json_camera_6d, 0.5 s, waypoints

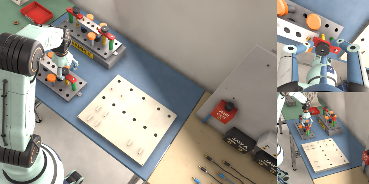R -365 -105 1188, -16 49 86, 73 64 -23, 55, tips 0 -36 146, 32 14 146, -29 20 146. Base. Camera 1149, 16 -49 -86
{"arm": {"position": [-0.365, -0.105, 1.188], "rotation": [0.666, -0.587, 0.460, 0.728, 0.645, -0.233], "gripper": 0.055, "thumb": [0.000, -0.036, 0.146], "index": [0.032, 0.014, 0.146], "middle": [-0.029, 0.020, 0.146]}, "base": [0.000, 0.000, 0.000]}

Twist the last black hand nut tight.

{"arm": {"position": [-0.362, -0.112, 1.172], "rotation": [0.653, -0.598, 0.464, 0.740, 0.634, -0.225], "gripper": 0.060, "thumb": [0.000, -0.038, 0.146], "index": [0.034, 0.018, 0.147], "middle": [-0.033, 0.019, 0.146]}, "base": [0.000, 0.000, 0.000]}
